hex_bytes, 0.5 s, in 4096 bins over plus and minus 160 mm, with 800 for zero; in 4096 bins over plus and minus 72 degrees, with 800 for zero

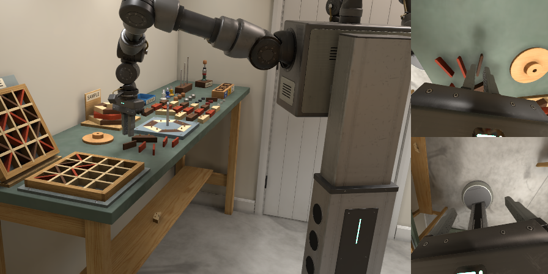R 498 202 1654, 0 100 0, 98 0 18, 110. L -247 444 1407, 0 100 0, -78 0 62, 18. Base. Camera 505, 1 30 95, 100 -5 0

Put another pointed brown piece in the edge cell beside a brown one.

8008008008008008000007AD81B8787FF7FE7F8D66800800800
